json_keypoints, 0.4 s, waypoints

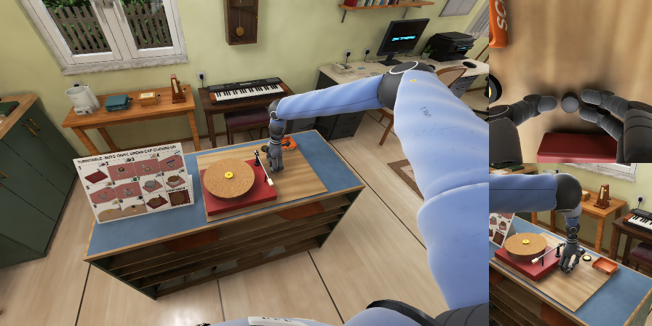R 867 -256 873, 0 -1 -100, -99 -16 0, 35, tips 0 -32 158, 15 26 160, -15 25 160. Base. Head -7 46. Camera 139 -16 1680, 69 -8 -72, -12 -99 0
{"arm": {"points": [867.1, -255.3, 993.5, 894.7, -251.8, 873.5, 840.1, -260.5, 873.4], "thumb": [0.0, -32.1, 158.1], "index": [15.2, 26.0, 160.5], "middle": [-15.2, 25.3, 160.1]}, "base": [0.0, 0.0, 0.000], "head": [-0.118, 0.799]}

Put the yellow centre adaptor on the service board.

{"arm": {"points": [867.3, -255.3, 996.6, 899.4, -251.0, 876.6, 835.8, -261.2, 876.5], "thumb": [0.0, -35.1, 158.6], "index": [15.2, 32.2, 160.4], "middle": [-15.2, 32.1, 160.1]}}
